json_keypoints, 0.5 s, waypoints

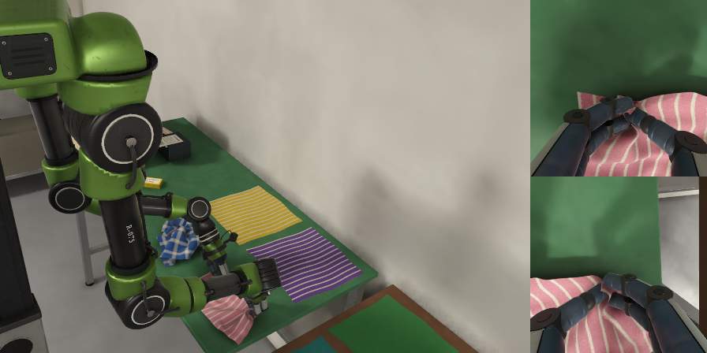R 474 -145 29, 21 0 -98, 1 -100 0, 0, tips 0 -19 143, 12 -7 143, -12 -6 142. L 464 34 30, 21 0 -98, 0 -100 0, 0, tips 0 17 143, 12 7 143, -12 6 143. Base. Camera -150 -887 1071, 54 66 -52, 80 -59 9
{"right": {"points": [449.5, -145.5, 146.4, 474.1, -135.3, 28.9, 474.2, -155.3, 28.9], "thumb": [0.0, -18.9, 142.8], "index": [11.5, -7.4, 142.7], "middle": [-11.5, -6.4, 142.0]}, "left": {"points": [439.1, 34.0, 147.3, 464.2, 23.9, 30.0, 464.1, 43.9, 30.0], "thumb": [0.0, 17.2, 142.8], "index": [11.5, 6.9, 142.9], "middle": [-11.5, 6.0, 143.0]}, "base": [0.0, 0.0, 0.000]}

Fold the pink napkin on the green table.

{"right": {"points": [475.4, -142.7, 138.3, 477.7, -132.5, 18.3, 477.8, -152.5, 18.3], "thumb": [0.0, 3.4, 132.3], "index": [11.5, -20.7, 134.3], "middle": [-11.5, -18.1, 134.1]}, "left": {"points": [466.5, 37.2, 138.7, 468.7, 27.3, 18.7, 468.5, 47.3, 18.7], "thumb": [0.0, -5.3, 132.1], "index": [11.5, 20.7, 134.4], "middle": [-11.5, 19.9, 134.5]}, "base": [0.0, 0.1, 0.000]}
